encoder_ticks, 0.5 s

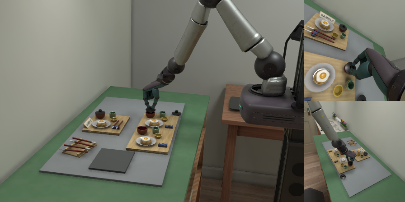R joints 3 43 -15 111 -31 -13 39, 555 -117 78, 0 0 -100, 96 -28 0, 3, tips 15 33 124, 16 58 126, 7 45 63, -10 43 56, -22 42 51. Torso joints 774. Base. Camera 211 1467 689, 20 -92 -34, -98 -22 3
2079,2542,1881,3312,1690,1904,2492,3,15,33,124,16,58,126,7,45,63,-10,43,56,-22,42,51,774,0,0,2048

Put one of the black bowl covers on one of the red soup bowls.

2070,2567,1870,3305,1704,1886,2488,0,16,41,121,17,50,122,7,45,63,-10,43,56,-22,42,51,774,0,0,2048
